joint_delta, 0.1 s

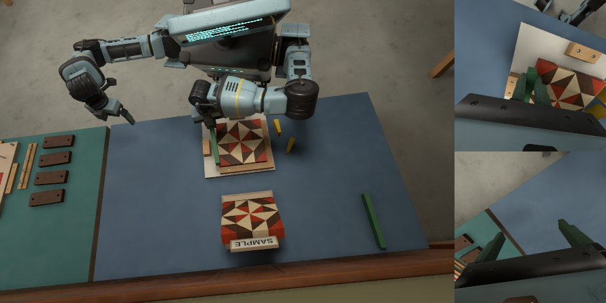R joints 142 67 -83 105 105 -112 42, 457 -382 171, -1 0 -100, 0 100 0, 110. L joints 146 10 -94 106 112 -83 116, 390 -31 102, -1 0 -100, -37 93 0, 17. Torso joints 312. Base. Camera 823 200 937, -36 -16 -92, -20 98 -9

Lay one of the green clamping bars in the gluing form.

L492488494496490513501483 B500500500
